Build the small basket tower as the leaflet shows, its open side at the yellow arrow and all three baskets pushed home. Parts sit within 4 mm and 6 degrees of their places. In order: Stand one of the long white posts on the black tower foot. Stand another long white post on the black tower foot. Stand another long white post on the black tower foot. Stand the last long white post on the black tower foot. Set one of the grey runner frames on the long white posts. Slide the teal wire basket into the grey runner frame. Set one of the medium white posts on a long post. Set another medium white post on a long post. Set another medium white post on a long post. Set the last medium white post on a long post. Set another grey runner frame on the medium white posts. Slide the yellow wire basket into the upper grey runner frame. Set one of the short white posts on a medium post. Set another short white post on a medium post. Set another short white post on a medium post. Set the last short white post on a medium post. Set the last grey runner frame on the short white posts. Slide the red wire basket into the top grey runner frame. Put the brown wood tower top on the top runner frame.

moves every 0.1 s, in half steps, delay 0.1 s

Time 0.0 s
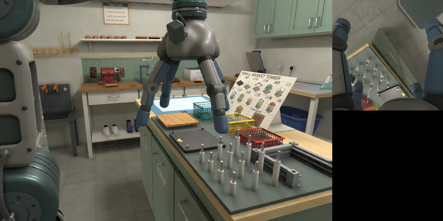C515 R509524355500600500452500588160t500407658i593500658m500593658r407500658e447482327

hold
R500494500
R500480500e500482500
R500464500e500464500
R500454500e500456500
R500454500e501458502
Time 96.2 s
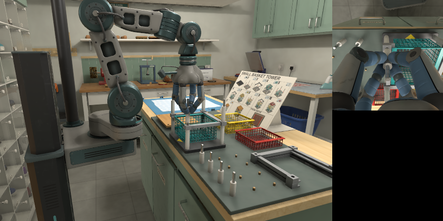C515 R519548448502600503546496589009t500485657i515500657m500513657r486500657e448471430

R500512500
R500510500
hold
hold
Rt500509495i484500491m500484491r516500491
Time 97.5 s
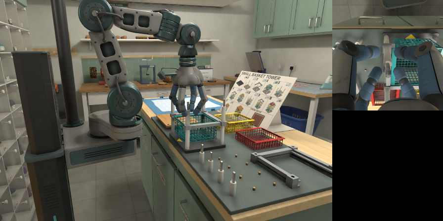C515 R519548448503600504546496589049t500465657i533500657m500533657r467500657e447471430

R504424502497498500500
R526442497497484500500
R549470491498472501500
R564494489498464501500
R565506488498462501500
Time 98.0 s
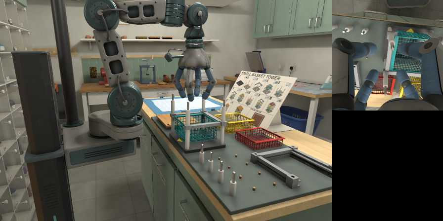C515 R525534447502600502533497594059t500461657i539500658m500539658r461500658e451471432

R565512488499462498500
R565516488499462498500
R565520488499462498500
R565522488499462498500
R565522488500462497500
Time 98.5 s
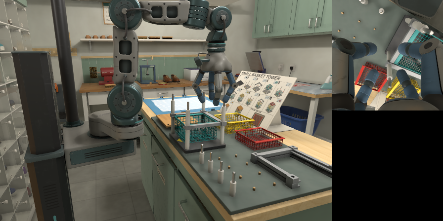C515 R543538443501600502498498600059t500461657i539500658m500539658r461500658e469469435

R564522489502462499500
R564524489500462500500
R565528488499462498500
R565530488499462498500
R564530489500462497500
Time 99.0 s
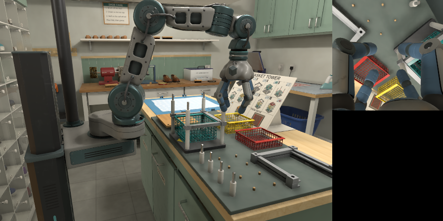C515 R560545440500600503463497593059t500461657i539500658m500539658r461500658e487473435

R564530489500464497500
R564532489499464498500
R565536488499462498500
R564538489499462498500
R562540488499464498500
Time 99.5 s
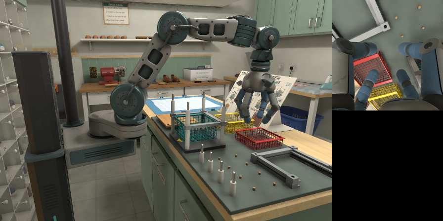C515 R577554437499600503433497574059t500461657i539500658m500539658r461500658e505480436

R564544489500464497500e561552496
R559548490500466497500e557554494
R551550489500470500500
R541548493500476500500
R533546496500482497500
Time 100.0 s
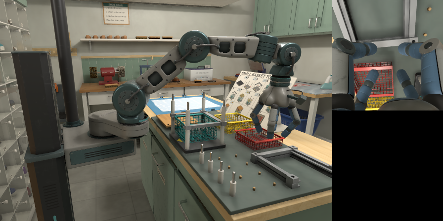C515 R592566434498600503413497550059t500461657i539500658m500539658r461500658e521494435

R520538496500490497500
R507528496502496499500
R503514500
R500504500
R498500501499500498500
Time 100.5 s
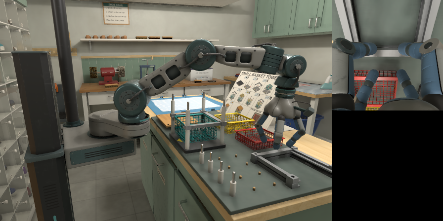C515 R596574434498600503410497544059t500461657i539500658m500539658r461500658e526500435

hold
hold
R500512500t500504500i495500500m500495500r505500500
R500526500
R500536500t500504500i495500500m500495500r506500500
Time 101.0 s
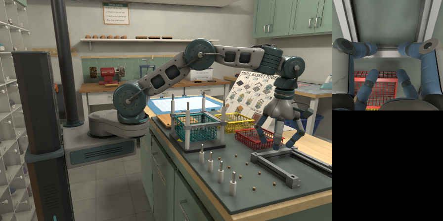C515 R596576434499600503410498544056t500463657i537500658m500537658r462500658e525500435

R500538500t500504500i495500500m500495500r506500500
R500532500t500504500i495500500m500495500r505500500
R500522500502500499500t500504500i495500500m500495500r506500500
R500510500t500504500i495500500m500495500r506500500
Rt500504500i495500500m500495500r505500500
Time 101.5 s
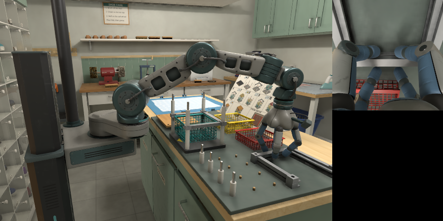C515 R596584434499600503410498544042t500469657i530500658m500530658r471500658e526502435

R500500500t500504500i495500500m500495500r506500500
Rt500504500i495500500m500495500r506500500
Rt500504501i495500500m500495500r506500500
Rt500504501i499500500m500494500r500500499
Rt500505500m500499499
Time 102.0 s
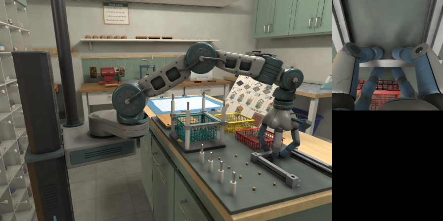C515 R596584434499600504410498544031t500474658i525500658m500524658r477500659e526502435

R499502498t500508495i484500493m500486493r517500492
Rt500517490i470500484m500472484r531500484
Rt500523486i462500475m500462475r540500475
Rm500464476r537500476
hold
Ri464500476
hold
R500492500
